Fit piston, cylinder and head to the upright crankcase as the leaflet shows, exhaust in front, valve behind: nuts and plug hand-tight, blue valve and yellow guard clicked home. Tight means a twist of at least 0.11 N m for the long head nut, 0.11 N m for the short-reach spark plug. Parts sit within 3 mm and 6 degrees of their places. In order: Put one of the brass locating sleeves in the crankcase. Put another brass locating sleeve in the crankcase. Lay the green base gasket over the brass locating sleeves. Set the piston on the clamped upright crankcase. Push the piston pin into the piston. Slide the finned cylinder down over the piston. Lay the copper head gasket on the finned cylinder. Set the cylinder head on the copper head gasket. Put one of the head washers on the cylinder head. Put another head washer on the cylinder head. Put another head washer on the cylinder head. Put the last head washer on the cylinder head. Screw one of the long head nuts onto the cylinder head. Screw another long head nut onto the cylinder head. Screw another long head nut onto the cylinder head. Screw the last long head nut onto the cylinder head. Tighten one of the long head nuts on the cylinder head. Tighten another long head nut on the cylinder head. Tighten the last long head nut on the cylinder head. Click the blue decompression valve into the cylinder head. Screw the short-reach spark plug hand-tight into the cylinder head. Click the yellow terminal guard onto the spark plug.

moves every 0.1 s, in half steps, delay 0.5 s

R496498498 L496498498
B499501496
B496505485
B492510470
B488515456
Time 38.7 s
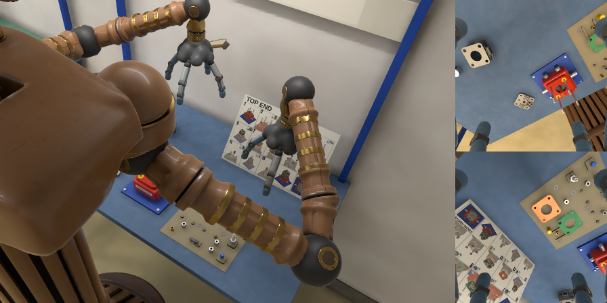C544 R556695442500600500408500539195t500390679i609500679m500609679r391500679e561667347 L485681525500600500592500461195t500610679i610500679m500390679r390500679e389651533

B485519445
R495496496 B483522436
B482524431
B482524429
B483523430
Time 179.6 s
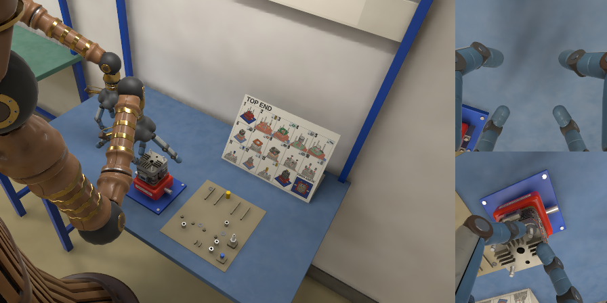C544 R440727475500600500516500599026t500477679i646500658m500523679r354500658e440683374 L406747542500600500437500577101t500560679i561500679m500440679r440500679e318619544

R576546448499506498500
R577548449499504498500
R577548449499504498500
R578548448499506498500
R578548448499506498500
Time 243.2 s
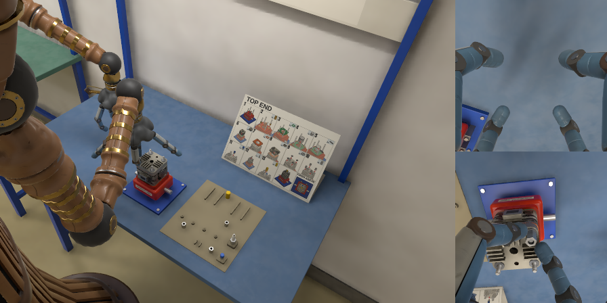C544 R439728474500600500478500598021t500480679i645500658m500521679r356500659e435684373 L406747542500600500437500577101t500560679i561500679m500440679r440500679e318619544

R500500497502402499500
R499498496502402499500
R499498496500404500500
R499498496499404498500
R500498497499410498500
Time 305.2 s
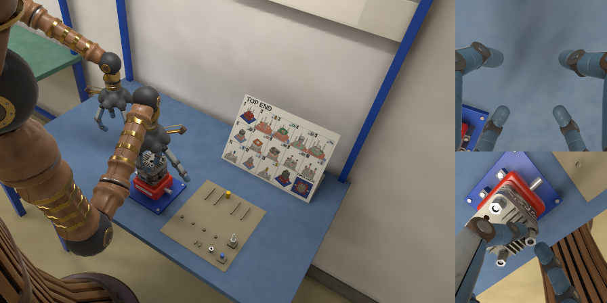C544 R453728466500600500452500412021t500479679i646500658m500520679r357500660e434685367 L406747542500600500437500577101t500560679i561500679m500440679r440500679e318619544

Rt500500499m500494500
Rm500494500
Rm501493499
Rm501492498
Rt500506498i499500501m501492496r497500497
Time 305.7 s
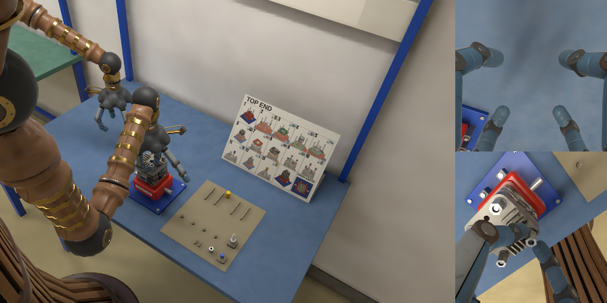C544 R453729466500600501451501413016t500481680i646500658m500516679r357500661e433685367 L406747542500600500437500577101t500560679i561500679m500440679r440500679e318619544

Rt500510495i495500504m500487492r500500499
R502502499t500514493i492500506m500483489r504500503
Ri492500506m500484490r506500505
Ri492500506r506500504
R500500497500504500500i492500505m501484491r504500503
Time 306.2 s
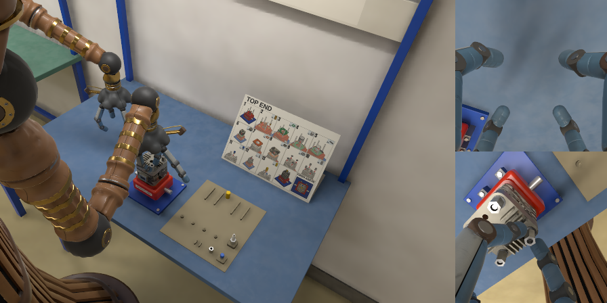C544 R453729466500600500451500413014t500478680i646500658m500512681r358500661e433685367 L406746542500600500437500577101t500560679i561500679m500440679r440500679e319619544

R502500499500528500500i492500505r503500502
R502500499500554500500i492500505r505500503
R502502499500576500500i493500504r503500502
R503502498502590499500i494500504m499483490r503500502
R503500498502594499500i494500504r504500502
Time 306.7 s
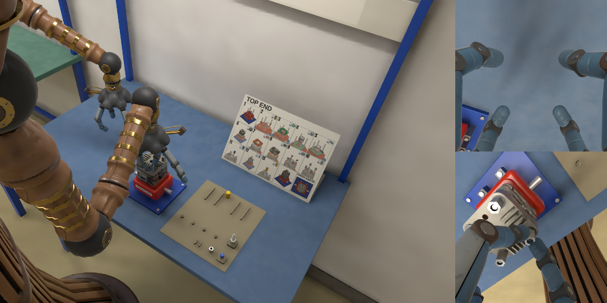C544 R453729466500600500451500413006t500484678i637500664m499510679r366500668e433685367 L406747542500600500437500577101t500560679i561500679m500440679r440500679e319619544

R503502498500596500500t500509496i495500503r502500501
R505502496500596500500i493500504m499482489r502500501
R505500496500596500500i493500504r503500501
R504502495500596500500
R504502495500596500500r504500502
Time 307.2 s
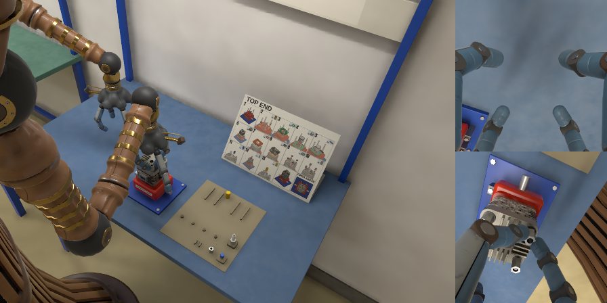C544 R452729466500600500418500443007t500483678i626500671m501511679r371500671e433685367 L405747542500600500437500577101t500560679i561500679m500440679r440500679e319619544

R503502493500596500500r505500502
R503502493500594500500
R503502493500594500500
R501502492498596501500t500508495r503500501
R501502492498596501500
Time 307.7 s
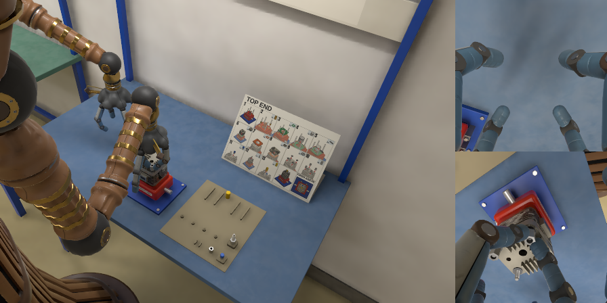C544 R452729467500600500407500537008t500483679i617500677m500511680r377500674e432685367 L406747542500600500437500577101t500560679i561500679m500440679r440500679e319619544

R500502493498596501500
R499502491500596500500
R499500491500596500500
R499500491498594501500
R497502492498594501500
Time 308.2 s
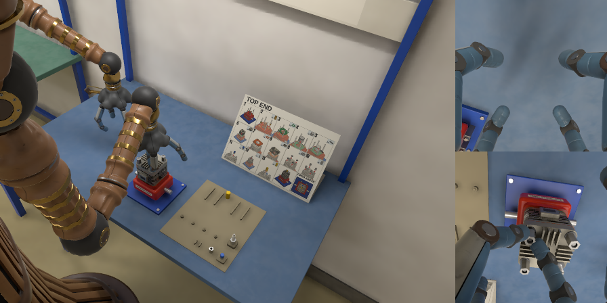C544 R453728467500600501472499596008t500484679i616500677m500512680r383500676e432685367 L406747542500600500437500577101t500560679i561500679m500440679r440500679e319619544

R495502494498596501500t500507496m498480488
R495500494501596502500
R495500494501594502500
R495500494500594503500
R494500495498594501500
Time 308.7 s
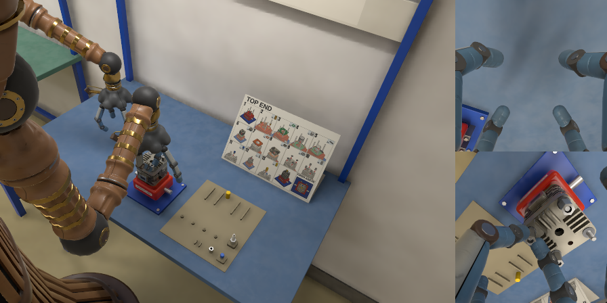C544 R453729467500600501558499581008t500484678i616500677m501512680r384500677e431685367 L406747542500600500437500577101t500560679i561500679m500440679r440500679e318619544

R495500496500594500500
R495500496501596502500
R495500496501596502500
R495500496500584500500
R494500499500566500500t500507497
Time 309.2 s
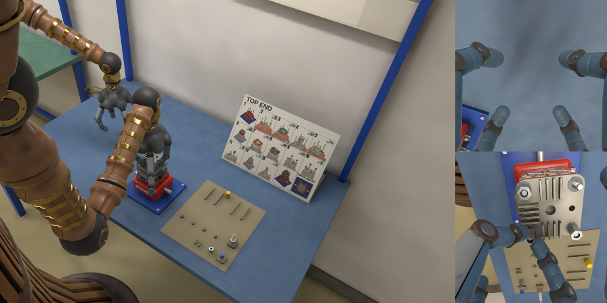C544 R453729466500600501600500504008t500483678i616500677m500511680r384500677e431685367 L406747542500600500437500577101t500560679i561500679m500440679r440500679e318619544

R494500499501542502500t500503498m499491495
R496500498501518502500t500500499m500501500
Rt500498500
Rt500498500m500501500
Rt500496501i502500499m500503500r498500499
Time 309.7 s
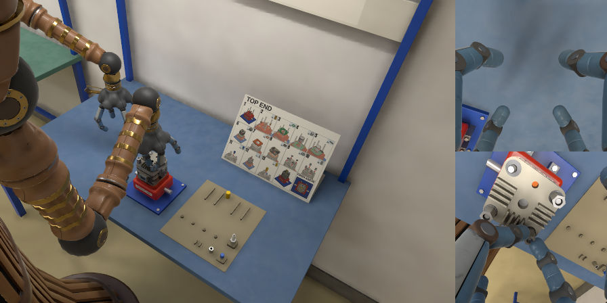C544 R453729466500600500567500426007t500483678i616500677m500510679r384500677e430685367 L406746542500600500437500577101t500560679i561500679m500440679r440500679e318619544

Rt500495500i504500498m500504499r496500498
Rt500495501i517500491m500507499r485500492
Ri522500487m500506499r483500491
Ri520500487r483500490
R500500497t500500501i512500491r486500490
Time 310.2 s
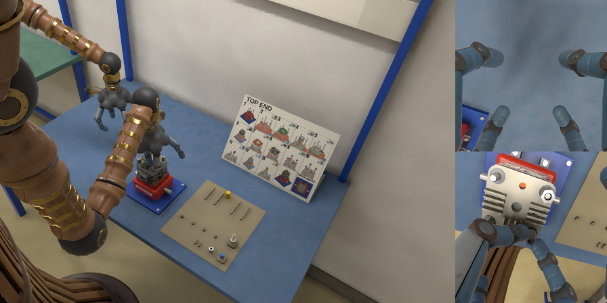C544 R453729466500600500552500414010t500483678i616500677m500513680r384500677e430685367 L406747542500600500437500577101t500560679i561500679m500440679r440500679e318619544

R500500497500476500500i509500493r488500491
R500500497500438500500t500502500i506500495r491500493
R499498496499414498500
R500496497499406498500
R500496497500406500500i501500499
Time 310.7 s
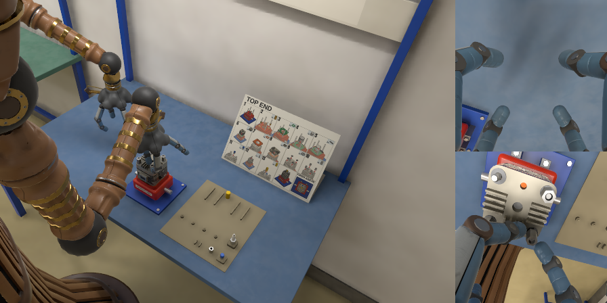C544 R453729466500600501552501414023t500477678i636500666m500520679r367500668e430685367 L406747542500600500437500577101t500560679i561500679m500440679r440500679e318619544

R499496496500408500500i501500499
R499498496502408499500
R500498497500406500500
R500498497500406500500i502500498e514498505
R500498497500408500500
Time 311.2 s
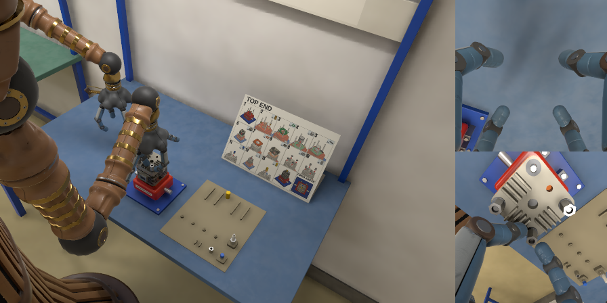C544 R453728466500600500590500457022t500479679i645500658m500521679r354500658e431685368 L406747542500600500437500577101t500560679i561500679m500440679r440500679e319619544

R502500496500408500500
R498500497500408500500
R499498498502408499500
R500498497502406499500
R499498496500406500500
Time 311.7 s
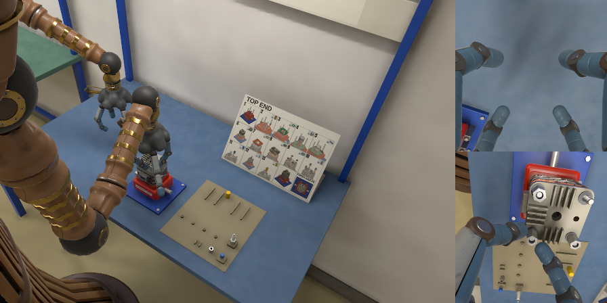C544 R453728466500600500590500544022t500479679i645500659m500521679r354500658e431685367 L406746542500600500437500577101t500560679i561500679m500440679r440500679e318619544

R499498496499408498500
R500500497499408498500
R500500497500408500500
R500498497500408500500
R498498497502408499500
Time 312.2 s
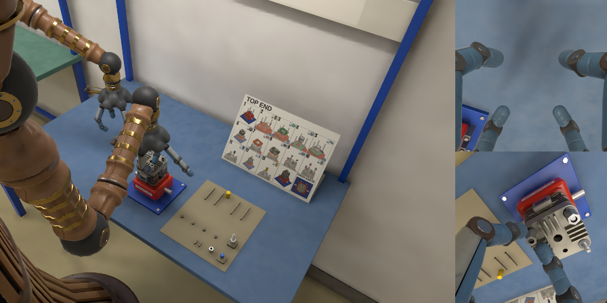C544 R453728466500600501521499598022t500479679i644500659m500521679r354500658e432685367 L406747542500600500437500577101t500560679i561500679m500440679r440500679e318619544

R498498497502408499500
R499498496500406500500
R500498497500406500500
R500500497502408499500
R500500497502408499500
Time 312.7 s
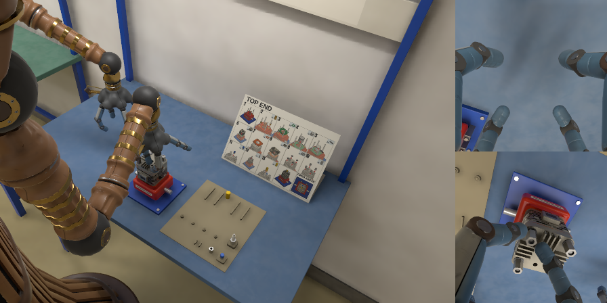C544 R453728466500600500437500578022t500479679i644500659m500521679r354500658e432685367 L406747542500600500437500577101t500560679i561500679m500440679r440500679e318619544

R499498496500408500500
R499498496500408500500
R500500497502408499500
R500500497502416499500
R499498496502430499500e514498502
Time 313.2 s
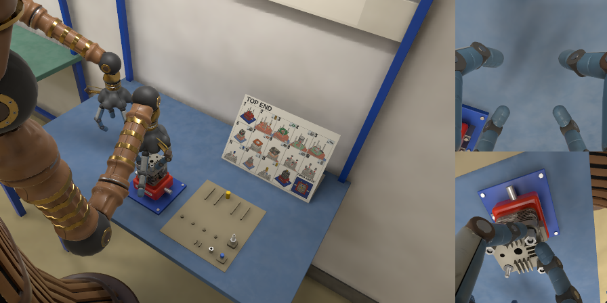C544 R453728466500600500400500499022t500479679i644500659m500521679r354500658e433685367 L406747542500600500437500577101t500560679i561500679m500440679r440500679e318619544

R498498497500458500500
hold
hold
hold
R500502497
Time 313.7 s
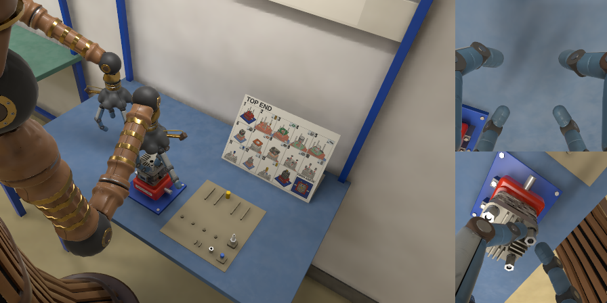C544 R453728466500600500436500423022t500479679i644500659m500521679r354500658e433685367 L406747542500600500437500577101t500560679i561500679m500440679r440500679e318619544

R500504497t500502500i502500498m500498500
Rt500504500m500495500
Rt500505500
Rt500500499m500495500
Rt500499499m500495500
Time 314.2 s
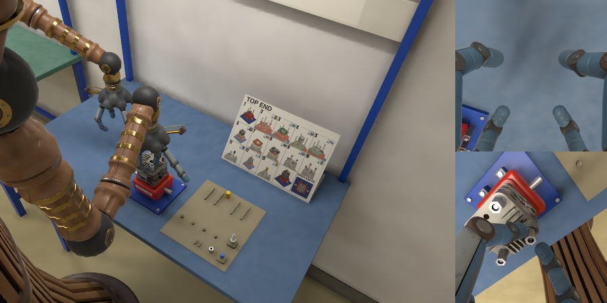C544 R453728466499600500452500413022t500479679i644500659m500521679r354500658e435685367 L406747542500600500437500577101t500560679i561500679m500440679r440500679e318619544

Rm500495500
Rm500494500
Rm500493499
R500500497m500493499
Rt500503499m500495497
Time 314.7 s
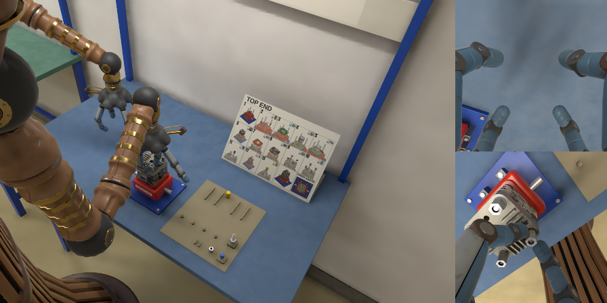C544 R453729466500600500451500413016t500480679i643500660m500516679r354500658e435685367 L406747542500600500437500577101t500560679i561500679m500440679r440500679e318619544

Rt500507497i501500499m500490494r502500501
Rt500507497i498500502m500489493r505500504
Rt500506497i495500504m500489494r506500505
Ri494500504m500488494r508500506
R502500499502504499500t500505497i495500504m500486492r508500506
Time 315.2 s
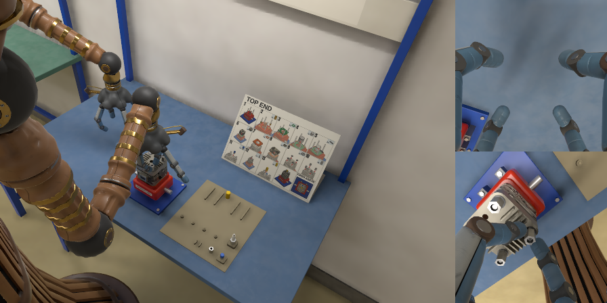C544 R453728466499600500451500413013t500479679i643500660m500512681r354500658e434685367 L406746542500600500437500577101t500560679i561500679m500440679r440500679e319619544

R502500499502528499500t500506497i497500502m500485491r508500506
R502500499500554500500t500507497i499500501m500484491r508500505
R502500499500574500500i498500501m499483490r508500505
R504500499500588500500t500508496i499500501r508500505
R503500498500596500500i499500501r508500505
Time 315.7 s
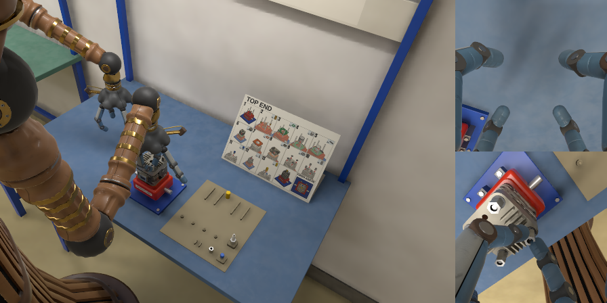C544 R453729466499600500451500413007t500483677i634500667m500510679r362500664e434685367 L406747542500600500437500577101t500560679i561500679m500440679r440500679e319619544

R503500498502596499500i496500502r509500505
R503500498502596499500i498500501r506500503
R505500496500596500500
R505500496500596500500r503500501
R505500496500596500500
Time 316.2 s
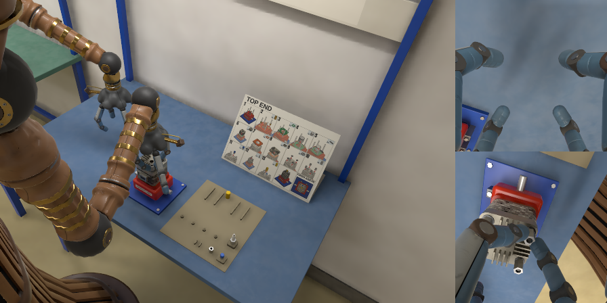C544 R452729466499600500414500450008t500483678i630500670m500511679r373500671e434685367 L406747542500600500437500577101t500560679i561500679m500440679r440500679e319619544

R505500494500596500500t500507496m501482489r503500501
R505500494500596500500
R504500495500596500500
R503498493498594501500t500506497m499483490
R503498493498594501500
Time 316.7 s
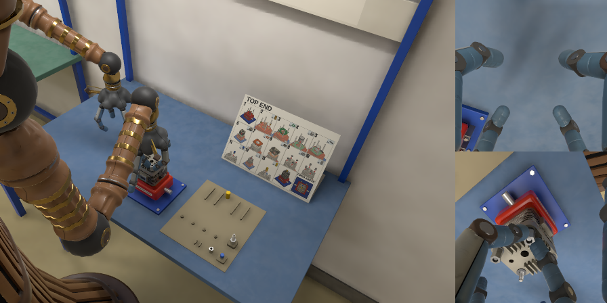C544 R452729467500600501411500546008t500483678i624500674m500511680r382500676e433685367 L406747542500600500437500577101t500560679i561500679m500440679r440500679e319619544

R503500493500596500500
R501500492500596500500
R501500492500596500500
R500500493500596500500
R499500491500594503500
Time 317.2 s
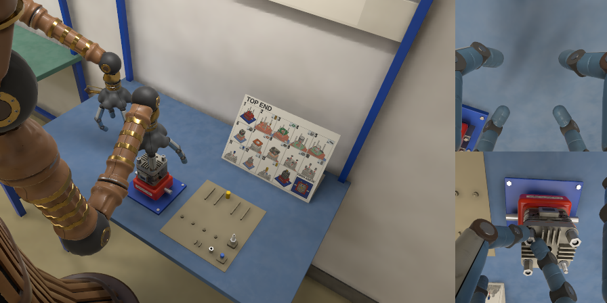C544 R453729467500600500481500598008t500484677i624500674m500511680r385500677e432685367 L406747542500600500437500577101t500560679i561500679m500440679r440500679e319619544

R499500491500594503500
R497500492498596501500
R495500494500596500500m497482489
R496500495500594500500
R496500495501594502500m496482489
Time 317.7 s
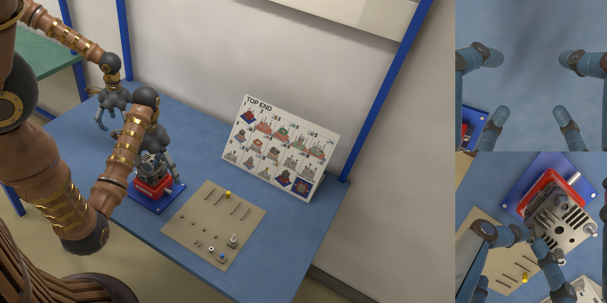C544 R453729467501600501566499575009t500484678i624500674m501512680r385500677e432685367 L406747542500600500437500577101t500560679i561500679m500440679r440500679e318619544

R496500495501594502500
R495500496501594502500
R495500496498594501500
R496500498498584501500
R496500498501568502500
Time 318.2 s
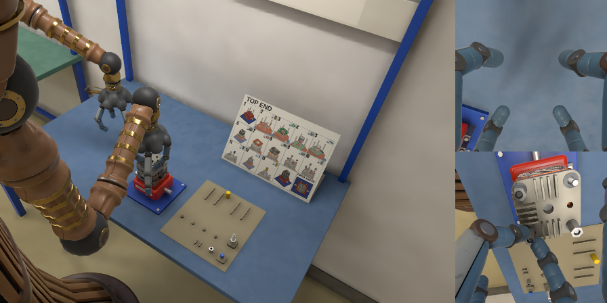C544 R453729466501600500600499495008t500484678i624500674m501511680r385500677e431685367 L406747542500600500437500577101t500560679i561500679m500440679r440500679e318619544

R496500498503544500500t500503498i502500499m499491495
R496500498500518500500t500499500i501500500m501500500
R496500498500504500500m501501500
Rt500497500m500502500
R499500498t500495500i504500498m500504499r494500497
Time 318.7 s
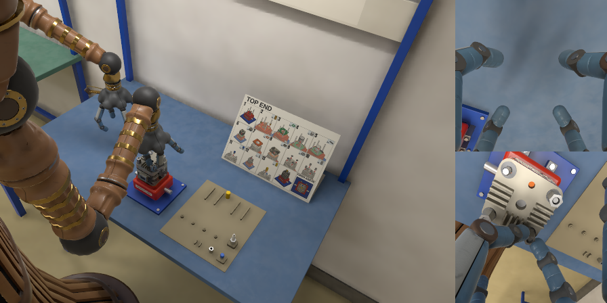C544 R453729466500600500563500422008t500483678i624500674m499511680r385500677e431685368 L406747542500600500437500577101t500560679i561500679m500440679r440500679e318619544

Rt500494501i510500494m500508499r486500493
Ri511500492m500506499r483500491
Ri514500489r484500490
R499498496500474500500t500499501i513500490r484500489
R499498496500436500500t500500501i510500492r487500490
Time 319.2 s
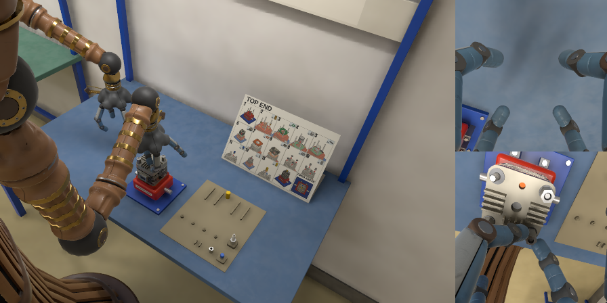C544 R453729466500600500551500414013t500482677i624500674m500515680r384500677e430685367 L406747542500600500437500577101t500560679i561500679m500440679r440500679e318619544

R500498497500414500500t500501501r491500493
R500496497500408500500t500501501i502500498
R500496497500406500500t500502500r497500497
R500498497500406500500
R499498496500408500500i503500497
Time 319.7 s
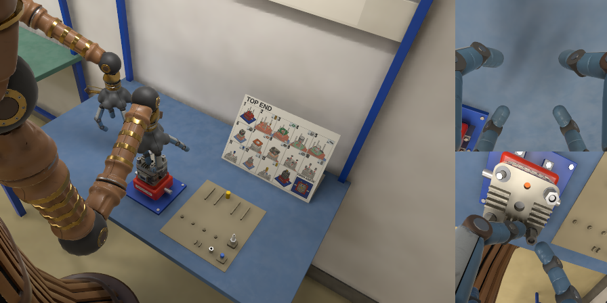C544 R453729466500600500558500418024t500477678i640500663m500521679r363500665e431685367 L406747542500600500437500577101t500560679i561500679m500440679r440500679e318619544

R499498496502408499500r497500497
R500498497502408499500r496500496
R500498497499406498500
R500498497499406498500i504500496
R500500497500408500500
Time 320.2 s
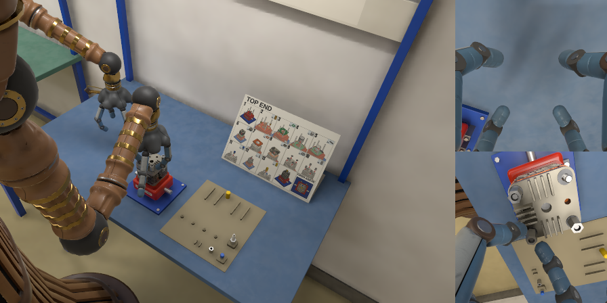C544 R453728466500600500600500501022t500479679i643500661m500521679r357500660e431685368 L406747542500600500437500577101t500560679i561500679m500440679r440500679e318619544

R498500497500408500500
R498498497500408500500
R500498497500408500500
R500498497500408500500r495500496e514498502
R500500497502408499500
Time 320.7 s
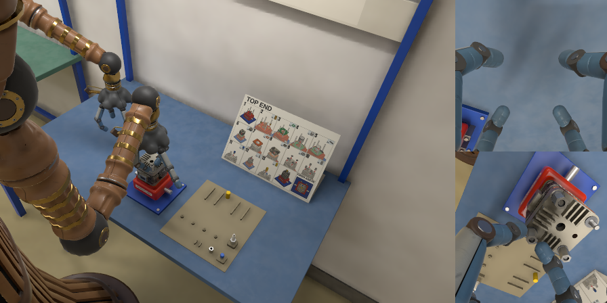C544 R453728466500600500562500579022t500479679i643500660m500521679r357500660e431685367 L406747542500600500437500577101t500560679i561500679m500440679r440500679e318619544

R502500496502408499500r497500497
R498498497499406498500
R498498497499406498500r501500501
R500498497500408500500
R500498497500408500500
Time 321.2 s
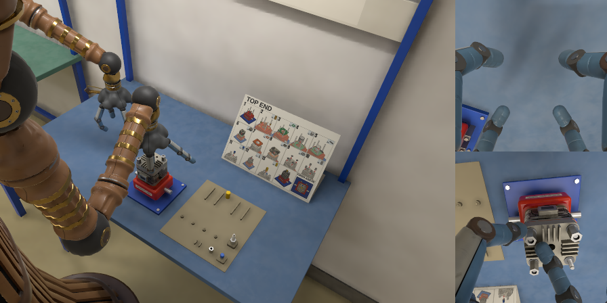C544 R453728466500600500477500597022t500479679i643500660m500521679r355500659e432685367 L406747542500600500437500577101t500560679i561500679m500440679r440500679e318619544

R499498496502408499500
R499500496502408499500
R499500496500406500500
R500498497500406500500
R500498497500408500500
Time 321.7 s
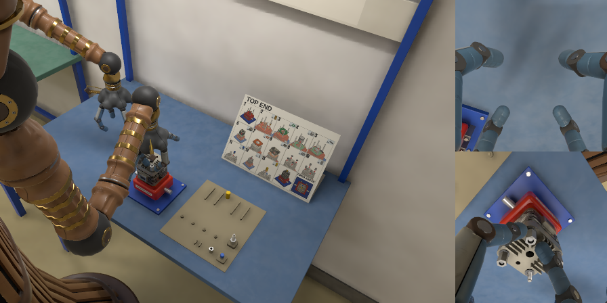C544 R453728466500600500410500543022t500479679i643500660m500521679r354500657e433685367 L406747542500600500437500577101t500560679i561500679m500440679r440500679e318619544

R500500497502410499500
R499500496502416499500
R499498496500430500500
R498498497500458500500
hold
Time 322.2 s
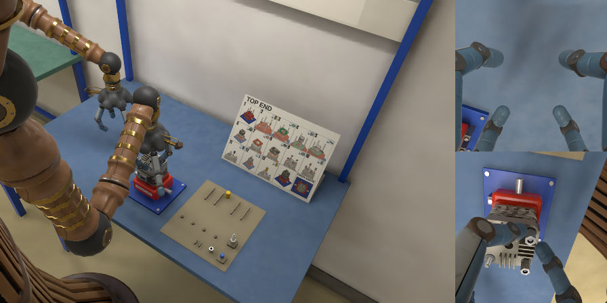C544 R453728466500600500410500456022t500479679i643500660m500521679r354500658e433685367 L406747542500600500437500577101t500560679i561500679m500440679r440500679e318619544

hold
hold
R500502497
R500504497t500503500i503500497m500496500
Rt500505500m500494500
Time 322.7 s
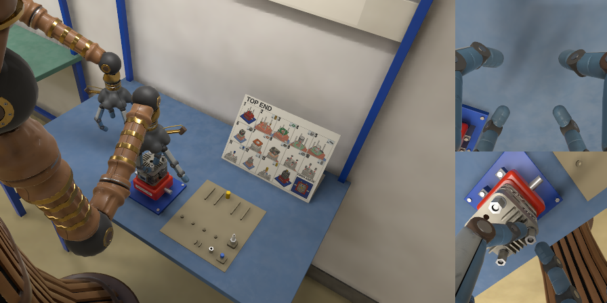C544 R453728466500600500451500413022t500479679i643500660m500521679r354500658e434685367 L406747542500600500437500577101t500560679i561500679m500440679r440500679e318619544

Rt500505500
Rt500500499m500494499
Rm500494499
Rt500500499m500494499
Rm500494499
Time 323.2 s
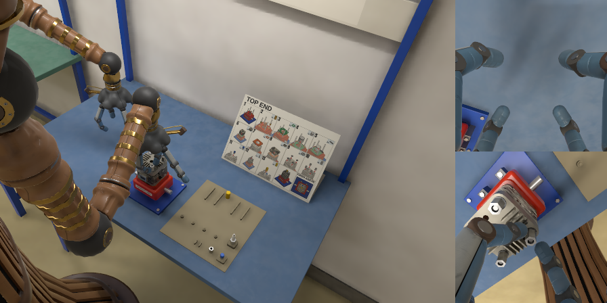C544 R453729466500600500451500413021t500479679i643500660m500520679r354500658e434685367 L406747542500600500437500577101t500560679i561500679m500440679r440500679e318619544

Rm500493499
Rt500502499m500493499
Rt500505498m500494497
Rt500511495i501500499m500486492r504500503
Rt500516492i497500502m500480487r507500506
